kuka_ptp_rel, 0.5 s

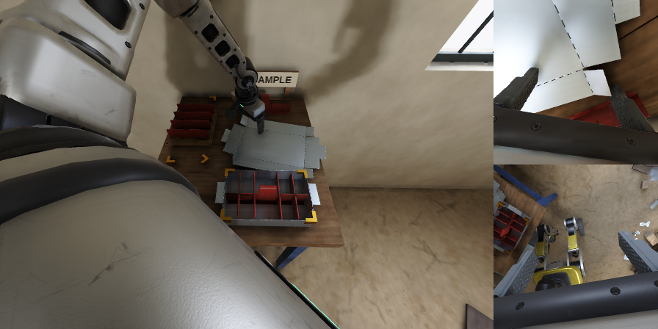R joints 155 42 -115 95 -42 108 -129, 336 -208 459, 0 0 -100, 0 -100 0, 110. L joints -62 141 10 91 -68 24 22, 488 389 20, 23 7 -97, 12 99 10, 96. Torso joints 381. Base. Head 42 54. Camera 93 49 465, 44 40 -81, 67 -74 0

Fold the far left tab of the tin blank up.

R: PTP_REL {A1 0.05, A2 -0.13, A3 0.05, A4 -0.14, A5 0.08, A6 0.10, A7 0.02}
L: PTP_REL {A1 0.36, A2 2.46, A3 1.55, A4 3.89, A5 -21.25, A6 3.34, A7 15.47}
L: GRIP(80.8)
